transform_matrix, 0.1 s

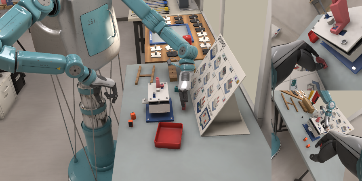R 326 -254 952, 0 1 -100, 58 82 0, 19, tips 15 23 124, 15 70 125, 7 44 74. L 528 23 839, 0 0 -100, -36 93 0, 16, tips 15 -25 125, 15 -69 126, 7 -44 74. Base. Camera 999 -1039 1599, -48 71 -51, 85 52 -9
right matrix: -0.815 0.579 -0.003 0.326 0.579 0.815 0.005 -0.254 0.005 0.003 -1.000 0.952; gripper: 0.019; thumb: 0.015 0.023 0.124; index: 0.015 0.070 0.125; middle: 0.007 0.044 0.074
left matrix: -0.934 -0.357 0.004 0.528 -0.357 0.934 0.000 0.023 -0.004 -0.002 -1.000 0.839; gripper: 0.016; thumb: 0.015 -0.025 0.125; index: 0.015 -0.069 0.126; middle: 0.007 -0.044 0.074
base: 0.000 0.000 0.000

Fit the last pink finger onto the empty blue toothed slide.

right matrix: -0.815 0.579 -0.003 0.325 0.579 0.815 0.005 -0.254 0.005 0.002 -1.000 0.952; thumb: 0.015 0.024 0.124
left matrix: -0.934 -0.357 0.005 0.528 -0.357 0.934 0.000 0.023 -0.004 -0.002 -1.000 0.839; gripper: 0.013; thumb: 0.016 -0.029 0.125; index: 0.015 -0.065 0.126; middle: 0.007 -0.044 0.073
